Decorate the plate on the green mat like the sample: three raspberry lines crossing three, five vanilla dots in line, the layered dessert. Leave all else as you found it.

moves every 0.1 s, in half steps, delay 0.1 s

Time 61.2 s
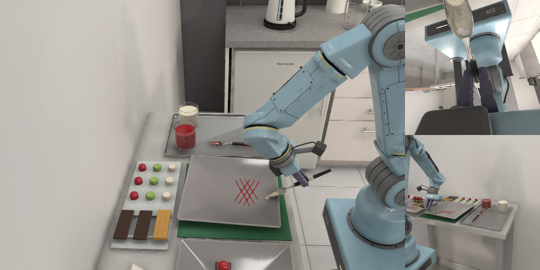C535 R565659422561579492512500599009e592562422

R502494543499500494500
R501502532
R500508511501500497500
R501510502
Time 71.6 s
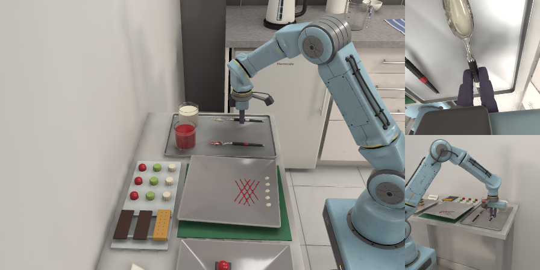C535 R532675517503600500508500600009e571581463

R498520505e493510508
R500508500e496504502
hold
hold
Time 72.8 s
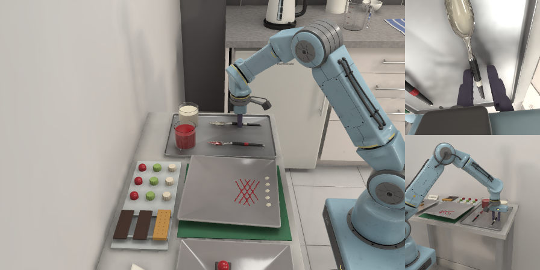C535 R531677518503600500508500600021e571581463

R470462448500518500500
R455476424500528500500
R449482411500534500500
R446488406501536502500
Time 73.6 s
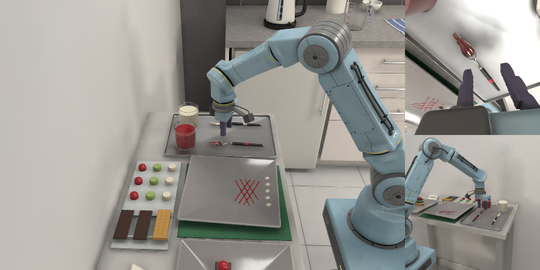C535 R514668488502600500547500588040e567577443

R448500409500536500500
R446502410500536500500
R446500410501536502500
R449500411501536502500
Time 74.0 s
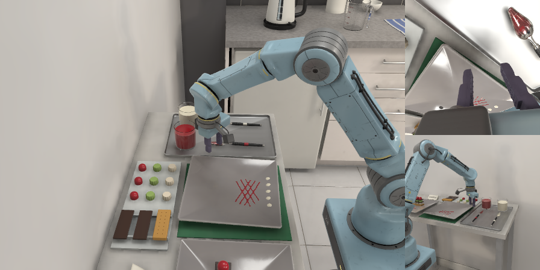C535 R500668465501600500572499569040e561579428

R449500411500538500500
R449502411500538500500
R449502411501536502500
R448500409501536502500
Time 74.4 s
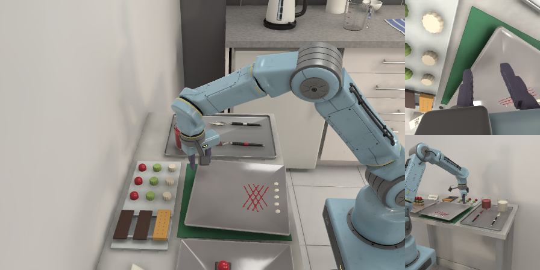C535 R489668445501600500589499546040e556583416

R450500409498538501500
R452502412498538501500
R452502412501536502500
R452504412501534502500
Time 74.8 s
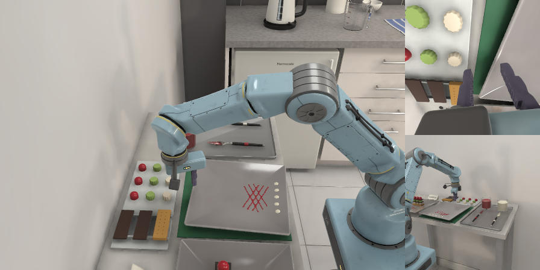C535 R479668428501600499598500522040e552588407

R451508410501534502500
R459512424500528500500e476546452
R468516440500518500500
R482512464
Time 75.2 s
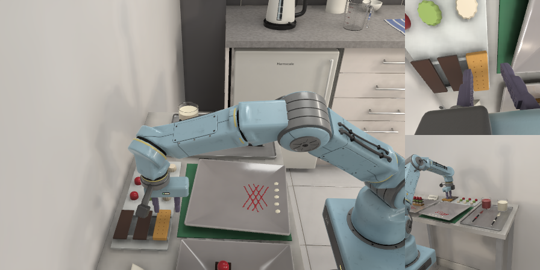C535 R468670407501600500600499495040e545599394

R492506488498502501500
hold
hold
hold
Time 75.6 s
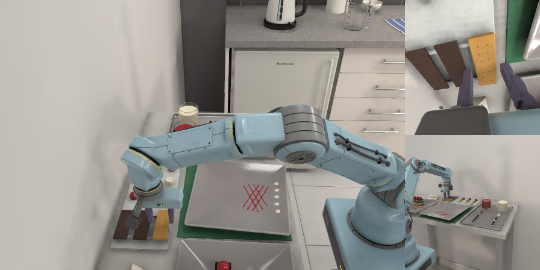C535 R467672404500600500600500493040e544601394

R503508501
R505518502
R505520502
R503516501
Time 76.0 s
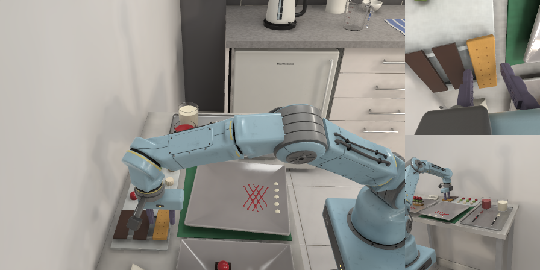C535 R467674404500600500600500493040e544601393

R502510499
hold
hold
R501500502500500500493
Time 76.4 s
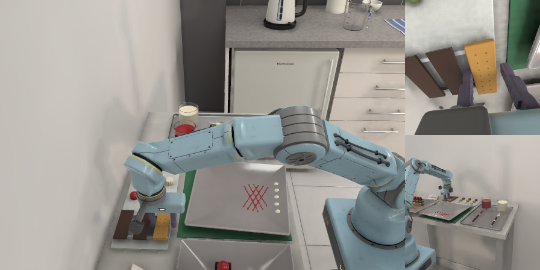C535 R468676404500600500600500493040e544601393

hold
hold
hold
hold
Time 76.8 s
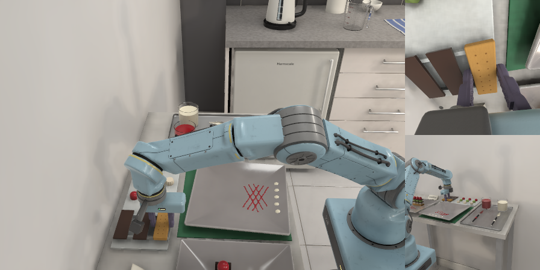C535 R468676405500600500600500493034e544601393

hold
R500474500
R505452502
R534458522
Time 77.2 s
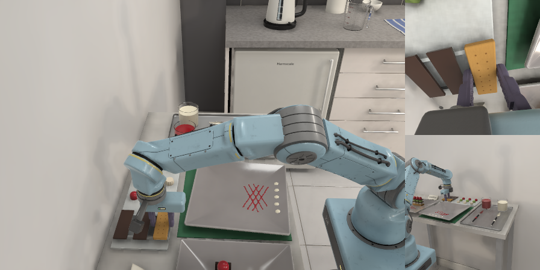C535 R468674405500600500600500493034e545600394

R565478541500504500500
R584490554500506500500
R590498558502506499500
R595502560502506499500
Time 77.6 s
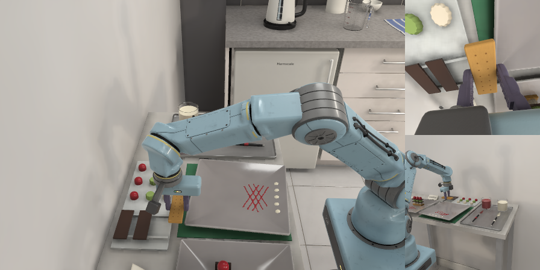C535 R482668414500600500600500490034e557586397

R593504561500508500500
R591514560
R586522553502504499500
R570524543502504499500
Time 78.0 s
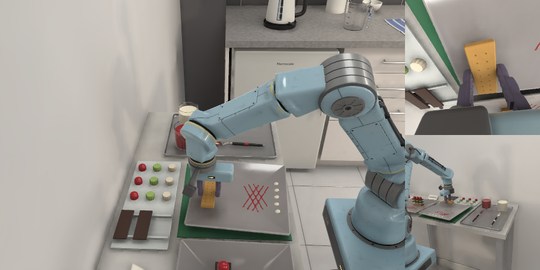C535 R503671427499600500599501486034e568576402

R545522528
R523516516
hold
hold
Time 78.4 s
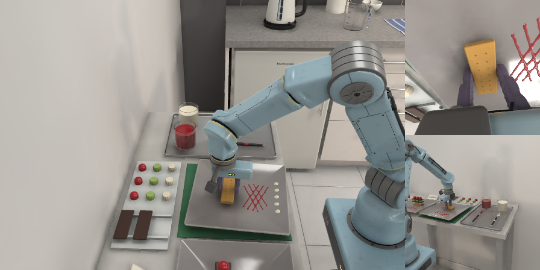C535 R511674432499600500599501485034e570574404

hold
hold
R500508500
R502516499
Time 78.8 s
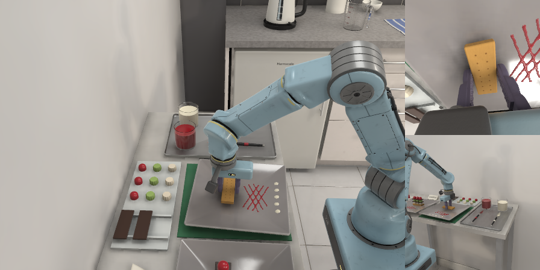C535 R511675432499600500599501485034e570575404

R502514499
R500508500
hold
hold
